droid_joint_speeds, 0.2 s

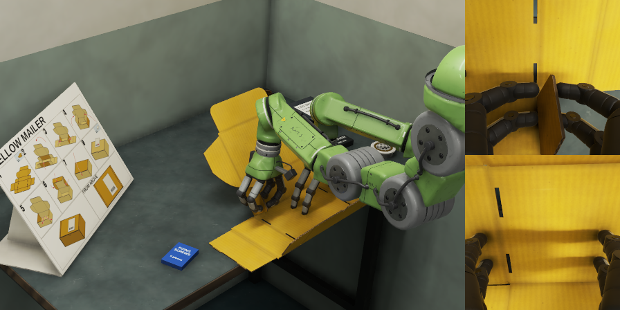R joints -15 5 60 30 39 -116 -37, 555 -72 815, 0 0 -100, 0 100 0, 126, tips 18 -74 146, 18 74 147, -18 74 146, -18 -74 146. L joints -14 22 43 32 36 -124 -34, 597 106 838, -2 14 -99, 0 99 14, 15, tips 18 20 129, 18 -11 128, -18 -12 128, -18 12 128. Torso joints 698. Base. Camera -433 1244 1876, 61 -61 -50, -70 -72 3

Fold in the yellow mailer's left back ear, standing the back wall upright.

[0.00, 0.00, 0.00, 0.00, 0.00, 0.00, 0.00, 0.07, 0.000, 0.000, 0.000, 0.000, 0.000, 0.000, 0.000, 0.000, 0.000, 0.000, 0.000, 0.000, 0.00, 0.00, 0.00, 0.00, 0.00, 0.01, 0.00, 1.00, 0.000, -0.044, -0.018, 0.000, 0.058, -0.035, 0.000, 0.058, -0.035, 0.000, -0.062, -0.037, 0.000, 0.000, 0.000, 0.00]
